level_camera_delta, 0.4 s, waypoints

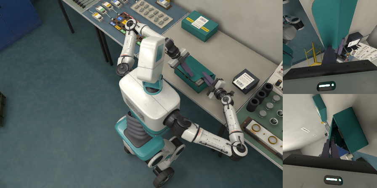R 274 1429 973, -39 20 90, -43 83 -37, 6. L 186 1377 946, 54 79 -30, 73 -27 63, 0. Base. Camera 1556, -8 86 51, 100 9 0

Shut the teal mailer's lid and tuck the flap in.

R500498500499500502494 L519541516500500500500 B500500500
